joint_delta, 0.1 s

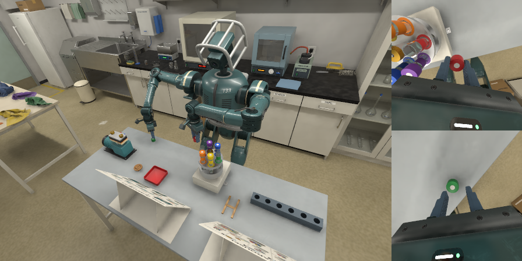R joints 77 103 -109 119 -104 61 -116, 254 -467 49, 0 -1 -100, -69 -72 0, 41. L joints 101 10 -93 109 -80 85 -110, 328 -36 230, 0 0 -100, -48 -87 0, 30. Torso joints 384. Base. Camera 1011 416 943, -65 -43 -63, -49 87 -8

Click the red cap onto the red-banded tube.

R500500500501499501501500 L527563523492538536499471 B500500500
